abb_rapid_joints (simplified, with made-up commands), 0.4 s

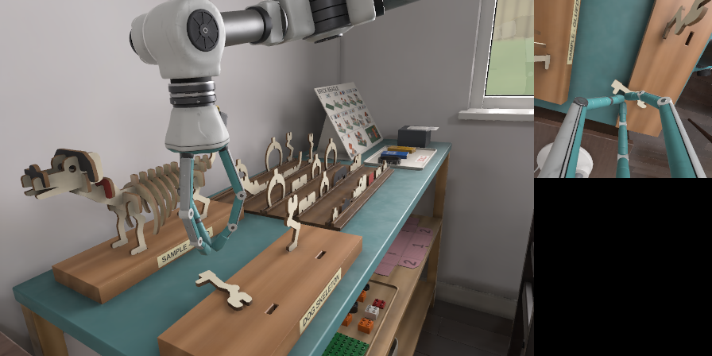R joints 78 20 -90 69 -100 82 93, 589 -13 99, 0 0 -100, -73 68 0, 2, tips 0 -3 198, 9 4 200, -9 4 200. Torso joints 455. Base. Camera 471 459 342, 6 -95 -29, -100 -4 -5
MoveAbsJ [77.9,19.7,-89.6,69.1,-99.8,82.4,92.9], v10, fine, tool0;
g_MoveTo 2.5;
Set_thumb [0.0,-3.4,198.1];
Set_index [8.8,4.1,200.1];
Set_middle [-8.6,4.5,199.6];
Set_torso [455.4];
Set_base [0.0,0.0,0.0];

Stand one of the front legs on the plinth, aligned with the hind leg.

MoveAbsJ [75.8,19.4,-89.8,65.0,-100.9,79.6,93.9], v100, fine, tool0;
g_MoveTo 1.5;
Set_thumb [0.0,-3.6,198.2];
Set_index [7.7,4.0,199.7];
Set_middle [-7.3,3.8,200.0];
Set_base [0.1,-0.2,0.0];
